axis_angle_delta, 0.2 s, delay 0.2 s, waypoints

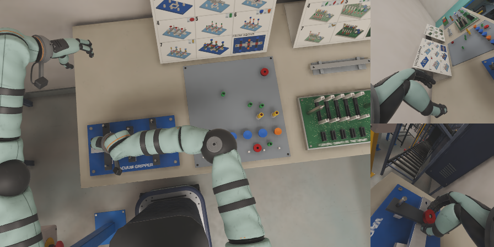R 438 140 61, 0 -2 -100, 40 92 -2, 30, tips 11 18 104, 20 60 105, 6 61 105. L 662 123 295, 0 0 -100, -49 87 0, 50, tips 13 -8 105, 20 -71 106, 5 -71 106. Base. Camera 308 -125 1042, 17 -2 -99, -15 -99 0

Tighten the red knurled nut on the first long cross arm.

right position: 0.2 0.2 0.1; rotation: 0.00 0.02 1.00 44.7; gripper: 2.9; thumb: 0.1 0.0 0.0; index: 0.0 -0.1 0.0; middle: 0.0 0.0 0.0
left position: 0.0 0.0 0.1; rotation: 0.72 0.63 -0.29 0.3; thumb: 0.0 0.0 0.0; index: 0.0 -0.1 0.0; middle: 0.0 -0.1 0.0
base: 0.0 0.0 0.0
